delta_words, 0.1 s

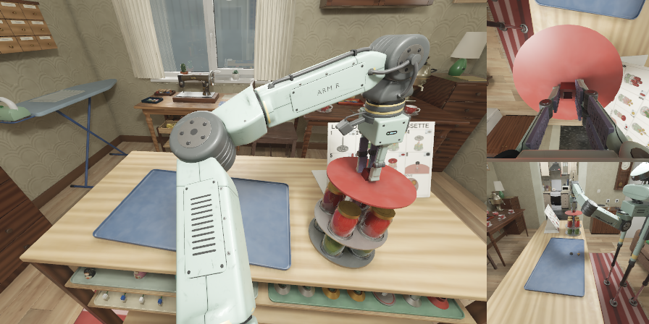R 310 282 375, 20 98 -1, 5 0 100, 25. Base. Camera 564, 0 57 82, 100 0 0

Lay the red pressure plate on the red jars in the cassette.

R left 1 down 5 close 25 B500500500
